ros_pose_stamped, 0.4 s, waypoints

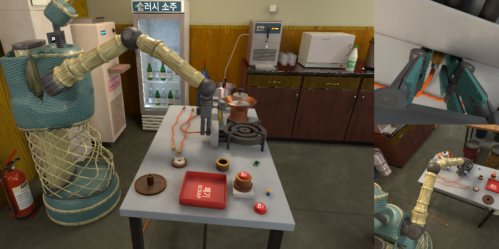R 905 -475 857, 0 0 -100, -16 -99 0, 22. Camera 748 -1650 1448, 5 90 -43, 100 -5 0
pose: {position: {x: 0.9054, y: -0.4751, z: 0.8574}, orientation: {x: -0.997, y: 0.081, z: 0.000, w: 0.001}}
gripper: {position: 0.0217}

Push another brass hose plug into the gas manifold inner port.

pose: {position: {x: 0.9022, y: -0.4755, z: 0.8634}, orientation: {x: -0.997, y: 0.080, z: -0.001, w: 0.002}}
gripper: {position: 0.0319}
